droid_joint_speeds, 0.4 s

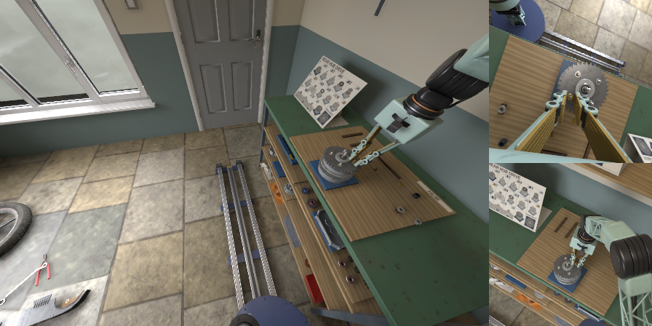R joints -25 29 108 15 43 -154, 654 353 150, -6 16 -98, 21 97 15, 19. Torso joints 42. Camera 25 272 647, 38 52 -77, 81 -59 0

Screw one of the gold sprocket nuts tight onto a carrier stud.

[0.00, 0.00, 0.00, 0.01, 0.01, -0.46, 0.93, 0.000]
